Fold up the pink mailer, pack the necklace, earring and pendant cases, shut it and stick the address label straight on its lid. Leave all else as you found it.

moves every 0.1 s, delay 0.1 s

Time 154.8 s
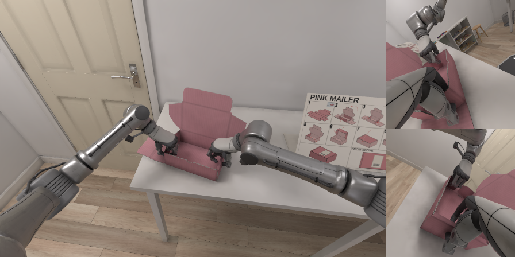C542 R529651366501600502414499551009t516530622i519561622m508548562r489547560e617598296 L478655378508600499403508521002t516469622i522454617m507450570r488451564e409613313

Ri500501500r500499501 Lt501482495
Rt501508498r500499501 L501501500t501482495r500501499
Rt501508498 Lt501482495
Rt501507498m500499505 Lt501482494
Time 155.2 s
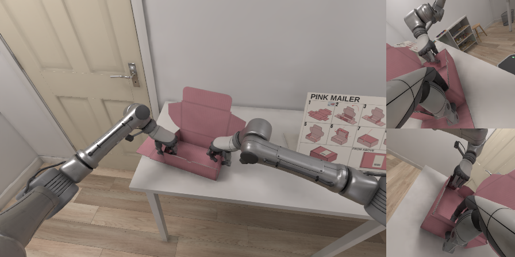C542 R529650365502600502414500551008t517532623i519563622m507549565r489546561e617597295 L477654377506600499403507521001t516469622i522453617m507450569r488451564e408612311

Rt501507498 Lt501482494r500501499
Rt501507498 Lt501482494
R500511496499500501500t501507498r500500501 L501502498499500497500t501486496i500501500
R501520494497500502500t501507498m500499505 L502504497498499495500t501489497i500498501
R501524493497501502500t501507498m500499506 L502505497498499495500t500491498i499497502
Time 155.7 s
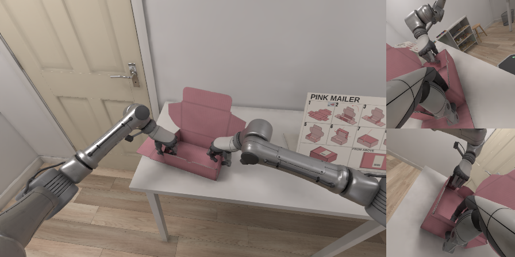C542 R529650365501600502414500551008t517532623i519563622m507549565r489546562e617598294 L477655377507600499403508522001t516469622i522453617m507450569r488451563e408612311

R502525493 Lt500491498i499496502r501501499
Rr500500501 Lt501492498i499495503
Ri500501500 Lt501492499r501501499
Rt501509499 Lt501493499i499496502m500502499r500502499
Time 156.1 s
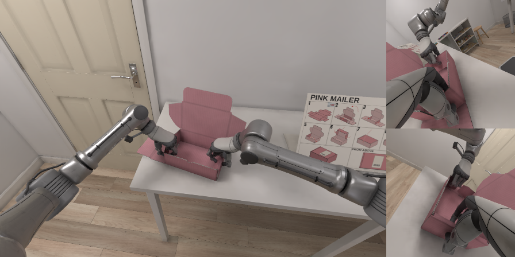C542 R529651366501600501414500551010t516530622i519563622m506548563r489546562e617598295 L478655378510599498403511521005t516471622i521449619m507450568r489452562e408613312

Rm500500508 Lt501493499m500502500
Lt501493499m500501501r500502500
R501500500500500500500 L501500500500500500500t501492499i500499501m500501502r501502501
Lt501492499
